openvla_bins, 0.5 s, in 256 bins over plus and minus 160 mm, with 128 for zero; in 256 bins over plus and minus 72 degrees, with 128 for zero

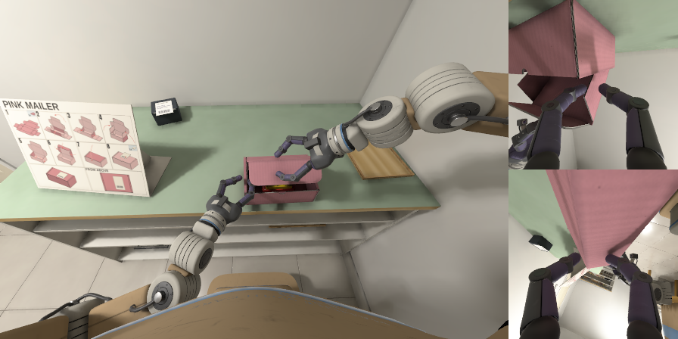R 69 -16 457, -66 27 70, 4 94 -33, 38, tips 0 -28 146, 0 27 147. L -32 35 516, 40 -57 72, -91 -32 26, 17, tips 0 16 146, 0 -17 147. Base. Head -2 51. Camera 523, 0 -63 -78

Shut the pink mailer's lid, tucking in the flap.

127 129 131 129 128 128 77 128 128 128 128 128 128 94 130 108 112 144 163 50 128 132 128 128 124 128 128 128 128 128 128
